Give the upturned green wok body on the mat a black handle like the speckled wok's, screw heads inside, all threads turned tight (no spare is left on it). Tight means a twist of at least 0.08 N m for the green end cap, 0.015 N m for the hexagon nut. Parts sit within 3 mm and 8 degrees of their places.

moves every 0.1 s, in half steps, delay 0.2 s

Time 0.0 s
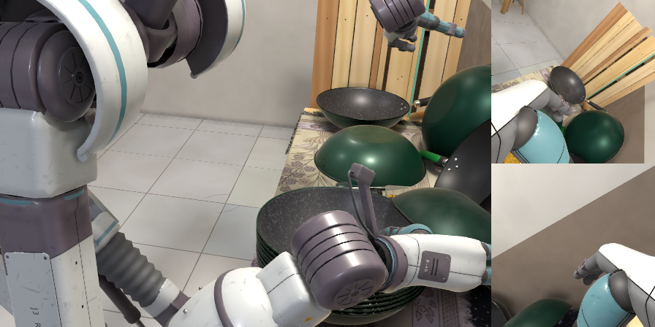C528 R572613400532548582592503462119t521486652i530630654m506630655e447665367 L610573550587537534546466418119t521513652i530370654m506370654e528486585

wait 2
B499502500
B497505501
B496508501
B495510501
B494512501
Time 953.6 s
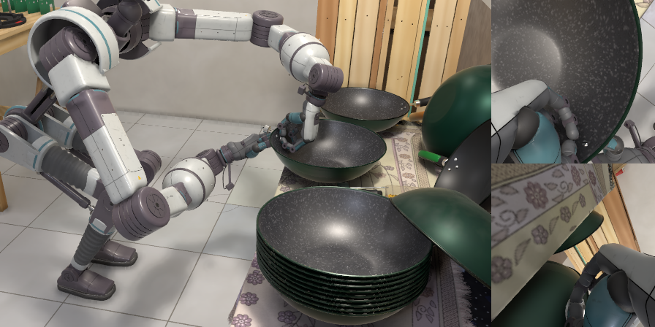C528 R531681642575449457548497588000t524547633i528569636m508556578e437689539 L534681642426554541457416534000t520451633i533434635m509445589e523613736

Lt495502500i504498499
Lt495504500i504496500
Lt498505500i501495500
Lt502507500i495494500
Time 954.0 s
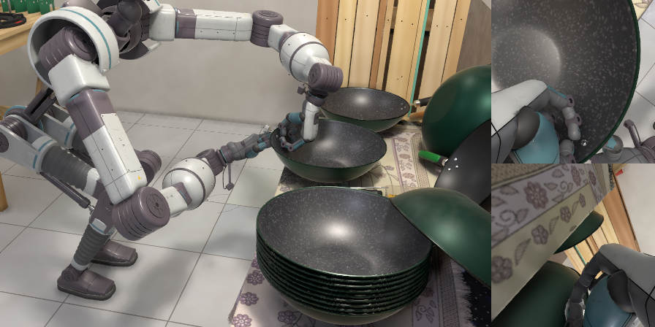C528 R531681642575449457548497588000t525547633i528569636m508556578e437689539 L533681642427554541457416534000t517451632i537433635m509445589e523613736

Lt507508501i491495500
Lt508506501i491496501
Lt507501500i495500500
Lt504496499i499504499
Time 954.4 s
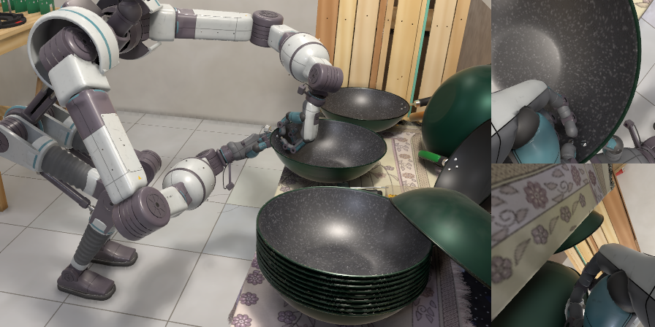C528 R531681642575449457548497588000t525547633i528569636m508556578e437689539 L534681643427554541457416534001t523457633i529428634m509445589e522613737

Lt502493499i501507499
Lt500493499i501507499
hold
Lt498496499i501506498
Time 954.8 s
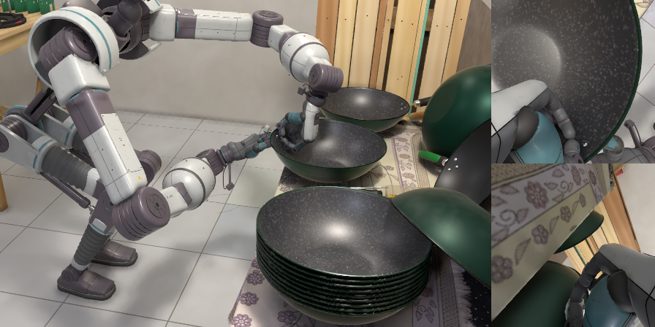C528 R531681642575449457548497588000t525547633i528569636m508556578e437689539 L534681642426554541457416534000t526454632i528430635m509445589e523613736

Lt498496499
Lt497495498i503507497
Lt497494498
Lt497494498i503507497
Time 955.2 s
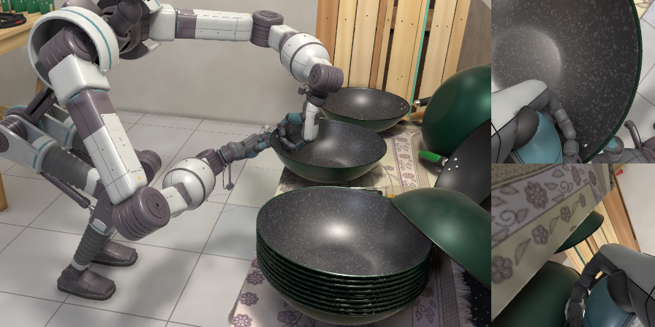C528 R531681642575449457548497588000t525547633i528569636m508556578e437689539 L534681642426554541457416534000t524453633i529431635m509445589e523613736

Lt498494499i502507498
Lt499494499i501507498
Lt500495499
Lt498498499i501502499
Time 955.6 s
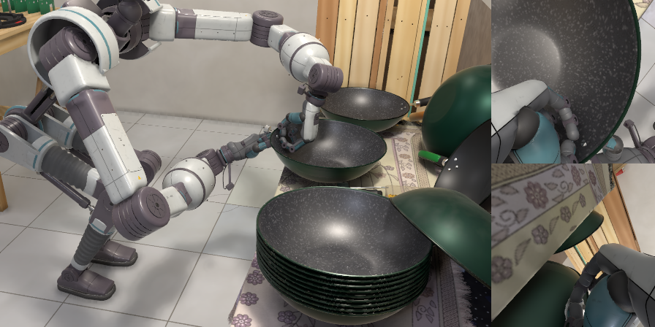C528 R531681642575449457548497588000t525547633i528569636m508556578e437689539 L534681643427554541457416534000t519450633i533436635m509445589e522613736

Lt496502500i504497500
Lt495503500i505495501
Lt496505500i502495500
Lt501506500i498495500
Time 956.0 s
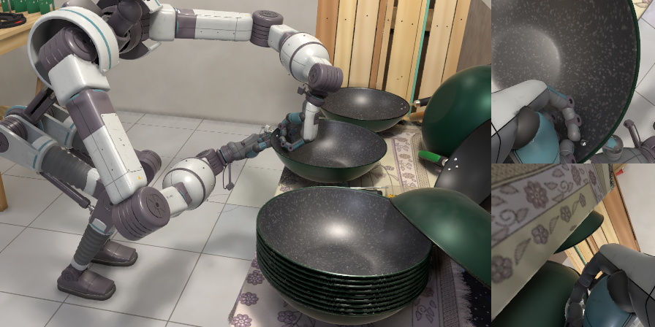C528 R531681642575449457548497588000t525547633i528569636m508556578e437689539 L533681642427554541457416534000t517450633i536434634m509445589e523613736

Lt505507501i494495500
Lt507507501i493495501
Lt500499500i501500500
Lt501500501i499499501m500500502
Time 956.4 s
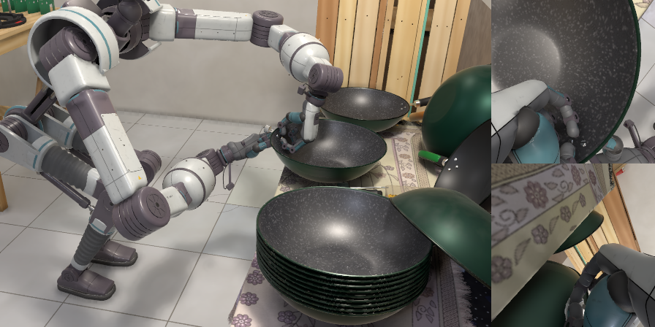C528 R531681642575449457548497587000t525547633i528569637m508556578e437689539 L534681643427554541457416534000t521456633i532428634m509445589e522613736

Lt502501501i496497501m500500504
Lt504499501i493498501
Lt503495501i496503501
Rt500503498i501495497 Lt501495500
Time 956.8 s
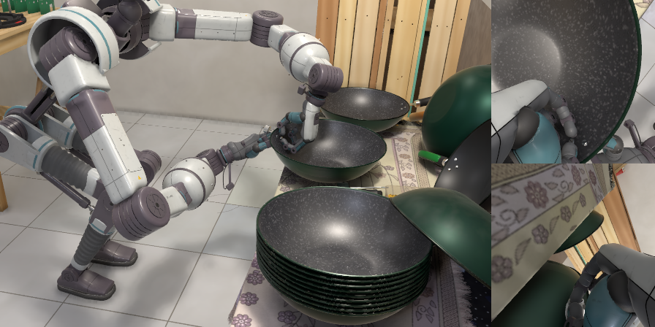C528 R531681642575449457548497587000t525547633i528569636m508556578e437689539 L534681643427554541457416534000t523456633i528427635m509445593e522613736

Lt500495500i500504501
Lt500499499i500501499
Rt500504498 L500500500t501497498i501503498m500500498
Lt501496498i501504498m500500497
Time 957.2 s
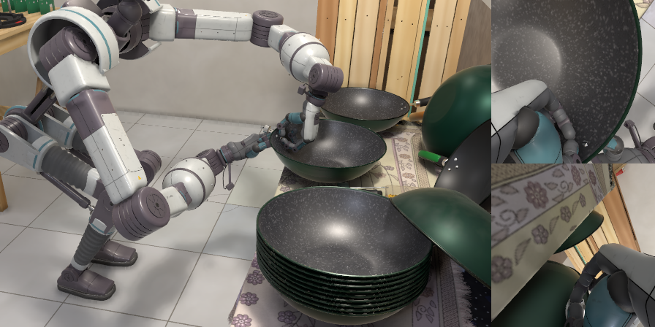C528 R531681642575449457548497588000t525547633i528569636m508556578e437689539 L534681642427554541457416534000t524453634i527430636m509445593e523613736

Lt501496498
Lt501495498m500501497
Lt501495497i501504498
Lt501494497i501505498m500500498
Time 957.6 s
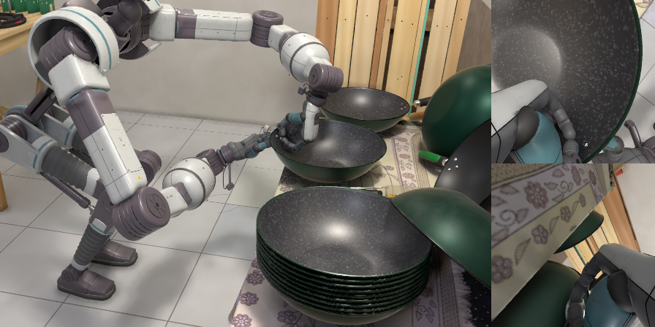C528 R531681642575449457548497587000t524547633i528569636m508556578e437689539 L534681642426554541457416534000t524453634i528431635m509445590e523613736

hold
Lt501493496i501506497m500500498
hold
hold
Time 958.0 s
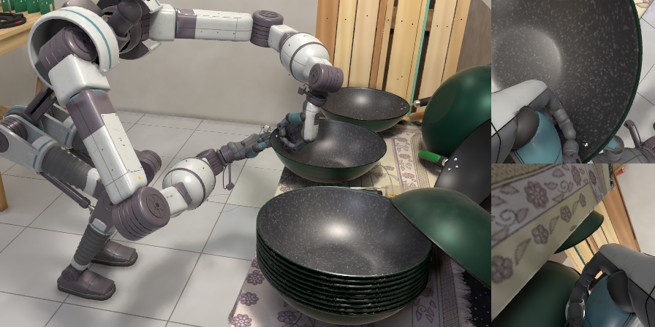C528 R531681642575449457548497587000t524547633i528569636m508556578e437689539 L534681642426554541457416534000t524452634i528431635m509446588e523613736

Lt501491495i501507496m500500499
hold
Li501508496m500500499
Lt502490495i501509496m500500499
hold
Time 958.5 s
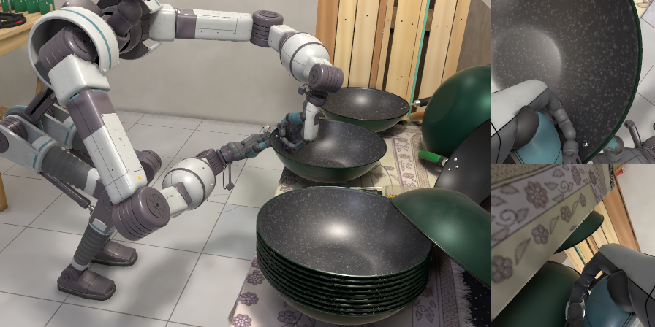C528 R531681642575449457548497587000t524547633i528569636m508556578e437689539 L534681642426554541457416534000t524452634i528431635m509446586e523613736

Lt502489494i502510495m500500499
hold
Lt502487493i502511494m500500499
hold
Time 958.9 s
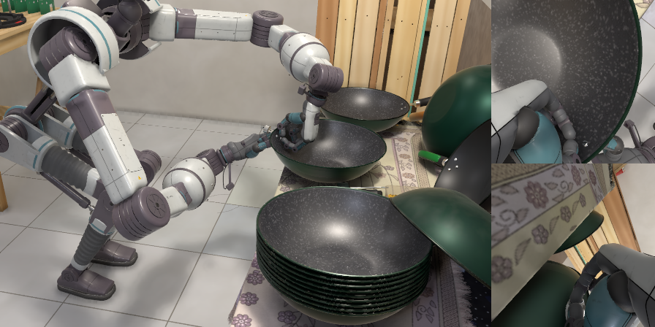C528 R531681642575449457548497587000t524547633i528569636m508556578e437689539 L534681642426554541457416534000t524452634i528431635m509446585e523613736

Lt502487492i501512493m500499499
hold
Lt503485492i502513493m500500498
hold
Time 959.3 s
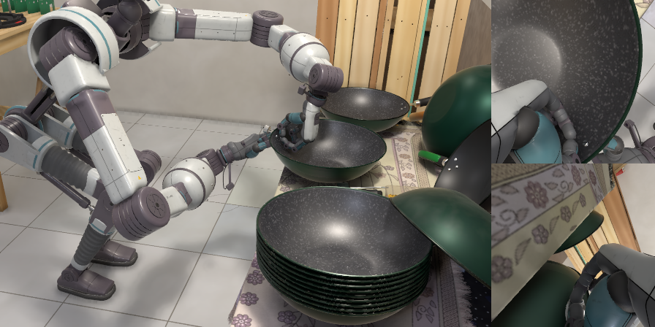C528 R531681642575449457548497588000t524547633i528569636m508556578e437689539 L534681642426554541457416534000t523452634i527431635m509445584e523613736

hold
Lt503484491i503514492
L500500500498502500500
L500500500496504501500t504483490i503515491m500499499
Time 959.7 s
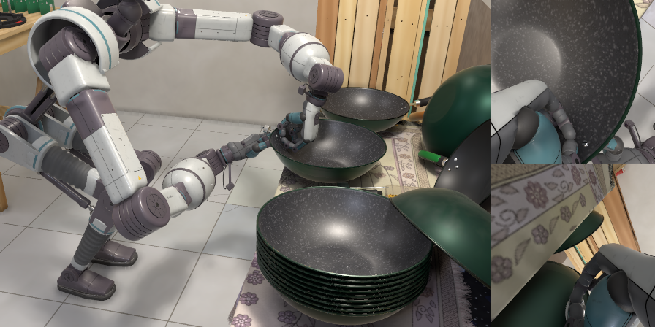C528 R531681642575449457548497587000t524547633i528569636m508556578e437689539 L534681642427554541457416535000t523452634i527431635m509446583e523613736

L500500502495504503500
L500500500495504503500t504482489i503516490m500499499
Rt501503499 L498502500495504503500
L498502500495504503500t503481488i502517489m500500499
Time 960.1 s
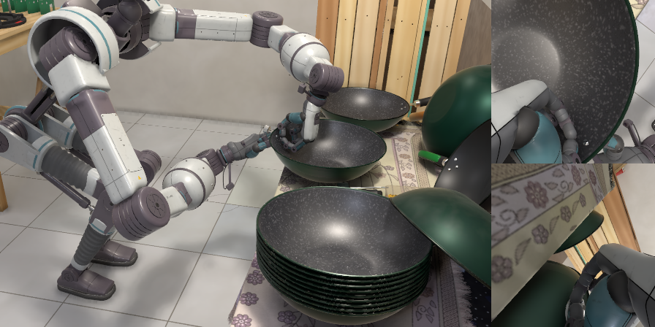C528 R531681642575449457548497587000t524547633i528568636m508556578e437689539 L534681642427555541460417539000t523451634i528431635m509444582e522614737

Rt501502499i500496498m500499502 L500502500495504503500
Rt501501499i500497498 L500502500495504503500i504518488m500500499
Rm500499504 L500500500495504503500t504480487i503519488m500500499
Rm500499504 L500500500495504503500
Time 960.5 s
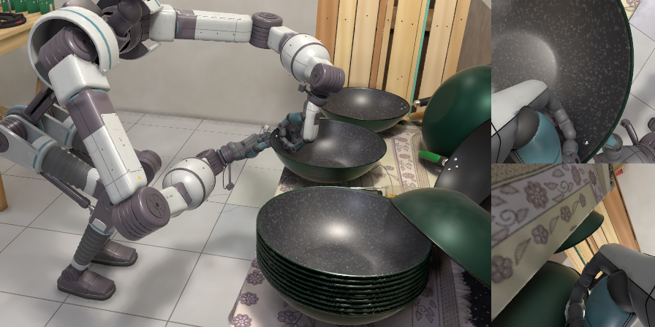C528 R531681642575449457548497587000t524546633i527568636m508555580e437689539 L534681642427555541463418543000t523451634i528431635m509445581e522615738

L500500502495506503500t505479486i504519487m500500499
Rm500500502 L500500500495504503500
L500500500495504503500
L500500500495504503500
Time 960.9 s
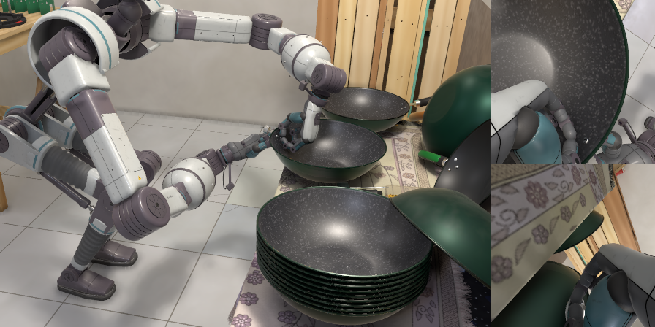C528 R531681642575449457548497587000t524546633i527568635m508554584e437689539 L534681642427554541467419548000t523451634i528431635m509444580e522617738

L500502500495504503500
L500502500495504503500
L500500500495504503500
L500500500493504504500
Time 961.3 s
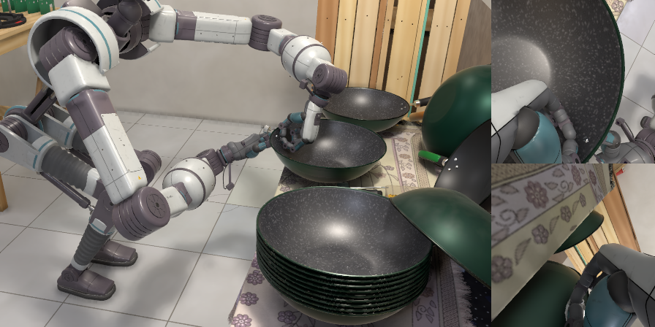C528 R531681642575449457548497587000t524546633i527568635m508555584e437689539 L534681642427554541470420552000t523451634i528431635m509444580e521618739

L500502500493504504500
L500500500495504503500
L500502500495504503500
L500502500495504503500
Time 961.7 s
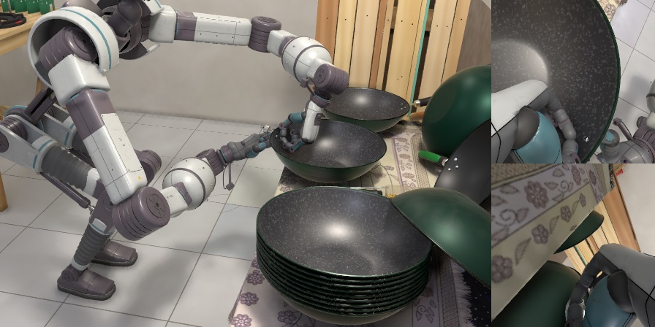C528 R531681642575449457548497587000t524546633i527568635m508555584e437689539 L534681642427554541474422557000t523451634i528431635m509444580e521619739

L500502500495504503500
L498502500495504503500
hold
L500502500498502500500
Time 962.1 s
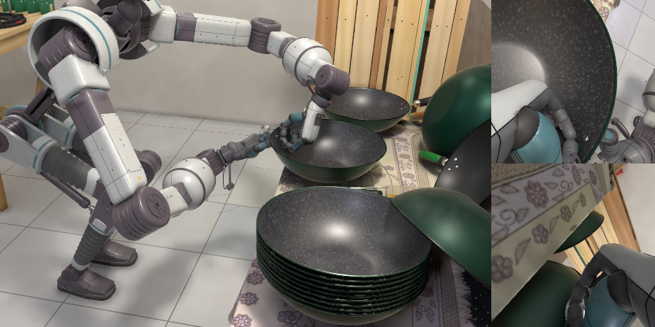C528 R531681642575449457548497587000t524546633i527568635m508555584e437689539 L534681642427554541477424561000t523451634i528431635m509444580e521621739

L500502500496502501500
hold
L500502500498500502500
hold
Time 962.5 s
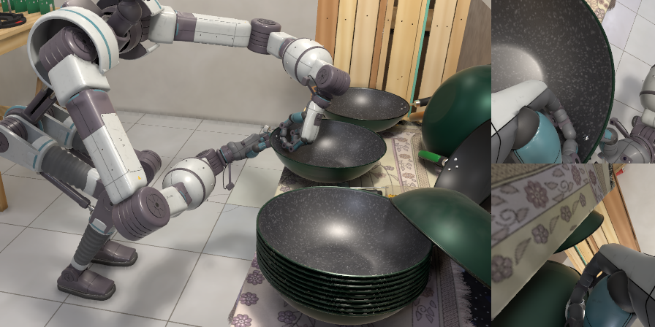C528 R531681642575449457548497587000t524546633i527568635m508555584e437689539 L534681642427555541479425562000t523451634i528431635m509444580e521621739

L500502500498502500500
L500502500496502501500
L500500500500498500500
hold
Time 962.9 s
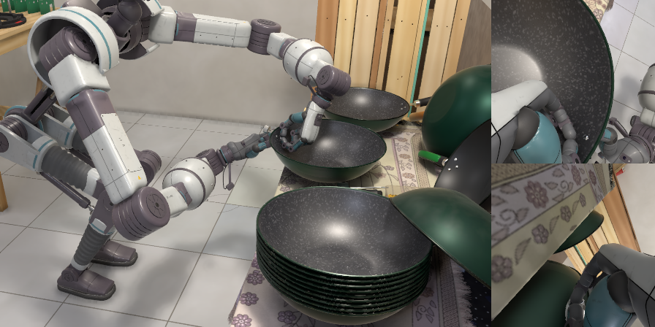C528 R531681642575449457548497587000t524546633i528568635m508555584e437689539 L534681642427554541480425564000t523451634i528431635m509444580e521622739

hold
L500500500500500500500
hold
Lt503485491i502514492m500500499
Lt501496498i501503498m500500499
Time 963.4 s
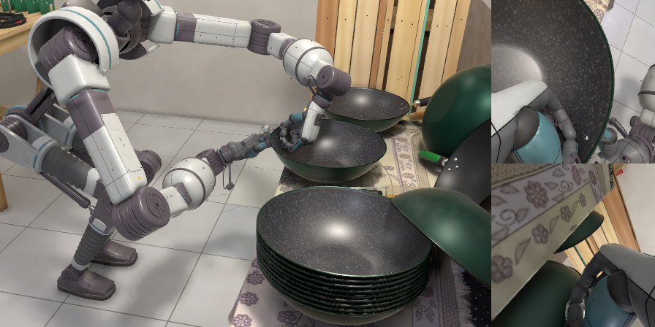C528 R531681642575449457548497587000t524546633i528568635m508555584e437689539 L534681642426554541480425563000t523451634i528431635m509444580e521622739

Lt500501500i501500500m500500501
Li500499500m500500501
Lt500502500i500498500
Lt500502500
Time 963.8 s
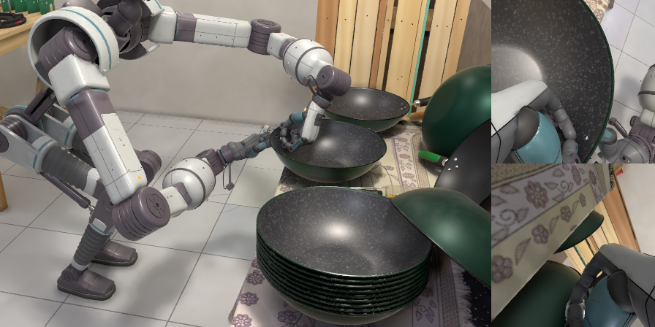C528 R531681642575449457548497588000t524546633i528568635m508555584e437689539 L534681642426554541480425563000t523452634i528430636m509444580e521622739

Lt500505500i500496500
Lt501510500i499493500m500501505
Lt501514500i498491500m500501508
Lt501515500m500501509
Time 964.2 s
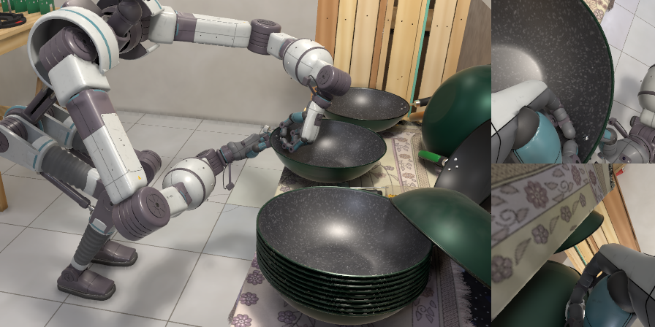C528 R531681642575449457548497588000t524546633i528568635m508555584e437689539 L534681642426554541480425563002t524457633i527425635m509445582e521622739

Lt500512500m500500507
Lt500506500m500500505
Lt500501501m500500504
Lt500497501
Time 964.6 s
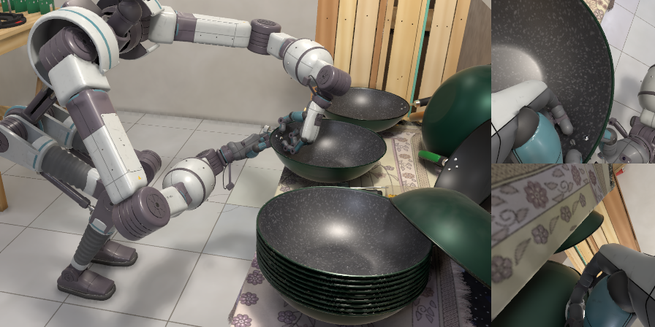C528 R531681642575449457548497588000t524546633i528568635m508555584e437689539 L534681642426554541480425563016t525469633i526420635m509446591e521621739

hold
hold
Lt500499499i501502499m500500499
Lt500498499i501503499m500501496
Lt500498499
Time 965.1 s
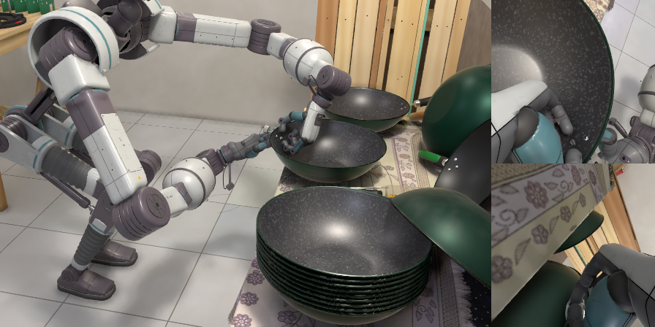C528 R531681642575449457548497588000t524546633i528568635m508555584e437689539 L534681642426554541480425563013t525467633i526420636m509446593e521621739

Lt499500501i499498501m500500499
Lt499499501i499497501m499499503
hold
Li500499500
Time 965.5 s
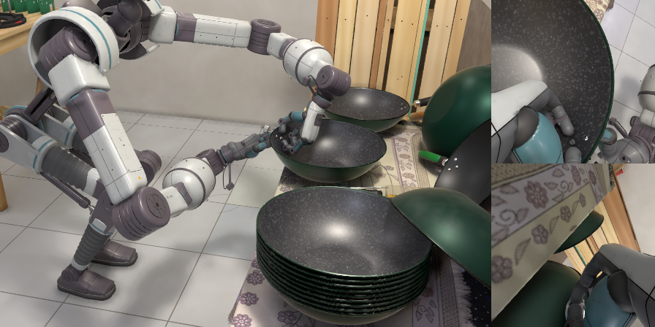C528 R531681642575449457548497588000t524546633i528568635m508555584e437689539 L534681642426554541480425563011t525465633i526421635m509446590e521622739

Lm500500501
hold
hold
L500502500505496497500
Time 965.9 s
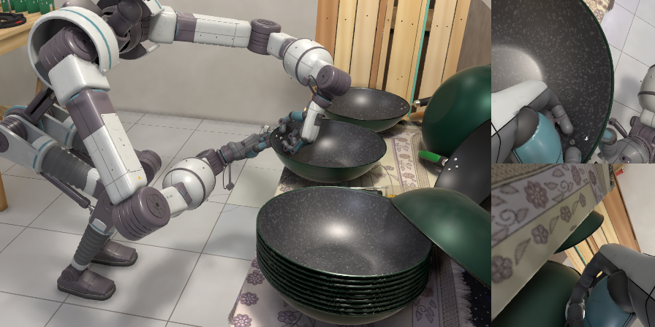C528 R531681642575449457548497587000t524546633i528568635m508555584e437689539 L534681642426554541480425563011t524464633i526419635m508446593e521621739

L500502502509494494500
L500500502511492494500
L498500500511492494500
Ri500499499m500500501 L498500500511492494500
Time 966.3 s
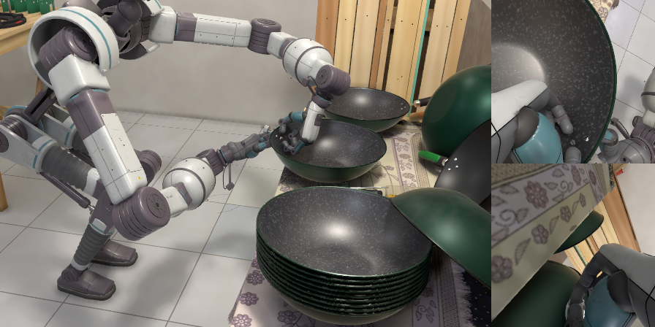C528 R531681642575449457548497587000t524546633i528568635m508555584e437689539 L534681642427554541475422557011t524464633i526419635m508446593e521620739

L498500500511492494500
L500500500511492494500
L500500500511492494500
L500500500511492494500
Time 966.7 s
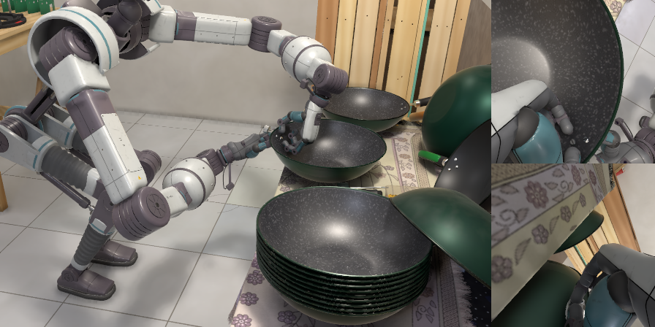C528 R531681642575449457548497587000t524546633i527568635m508555585e437689539 L534681642427554541467419549011t524464633i526419635m508446593e521618738

L500500500511492494500
L498500500511492494500
L498500500511492494500
L500500502507496496500t501500500
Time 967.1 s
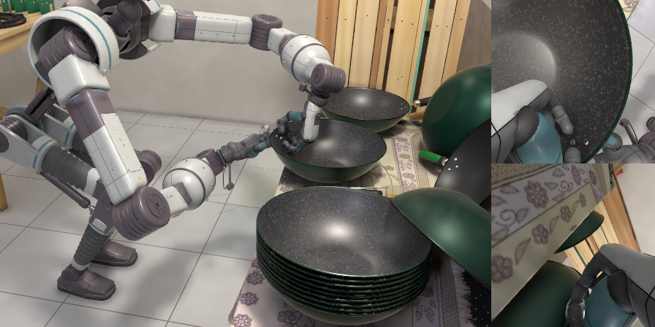C528 R531681642575449457548497587000t524546633i527568635m508555585e437689539 L534681642427554541462417541011t524464633i526419635m508446593e522616737

L500500502
hold
hold
Rt500501500i500499500 Lt500501500
